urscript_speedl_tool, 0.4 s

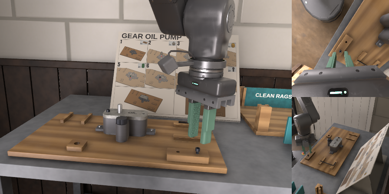R 114 200 450, -1 100 0, -53 -1 85, 25. Camera 272, 1 27 96, 100 -3 0

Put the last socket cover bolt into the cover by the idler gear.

speedl(in_tool([0.001, -0.003, 0.010, 0.00, 0.00, -0.02]), a=5)
rq_move(196)
